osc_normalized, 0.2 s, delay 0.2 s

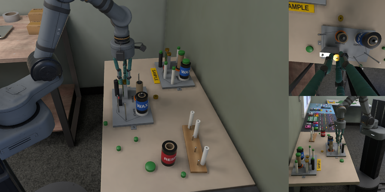R 520 -13 119, 0 0 -100, 23 -97 0, 24. Base. Camera 11 -723 718, 52 58 -62, 75 -66 0

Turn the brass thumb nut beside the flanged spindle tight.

[-0.004, -0.004, 0.000, -0.001, 0.000, -0.006, 0.47, 0.000, 0.000, 0.000]
